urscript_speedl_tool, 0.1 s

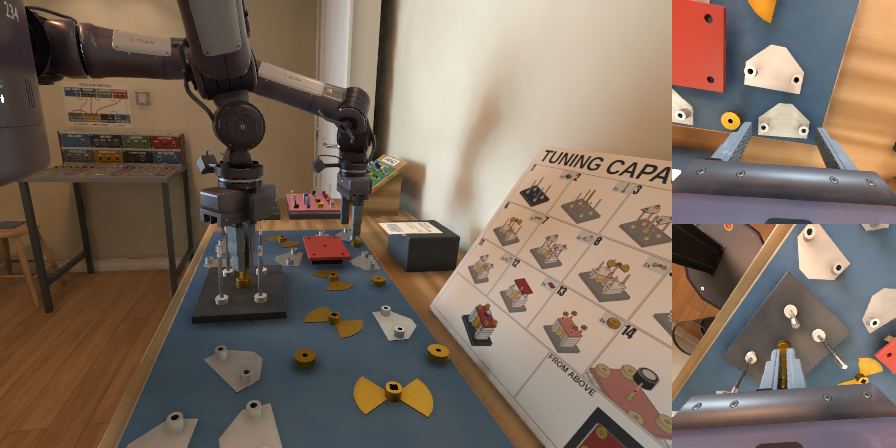R -139 230 541, 0 100 0, 57 0 82, 7. L 44 257 859, 0 100 0, -25 0 97, 84. Base. Camera 1148, 1 29 96, 100 -4 0

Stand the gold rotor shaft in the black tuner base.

speedl(in_tool([0.000, 0.000, 0.000, 0.00, 0.00, 0.00]), a=5) # right
rq_move(254) # right
speedl(in_tool([0.003, 0.000, 0.036, 0.00, 0.00, 0.00]), a=5) # left
rq_move(60) # left
set_base([0.000, 0.000, 0.00])
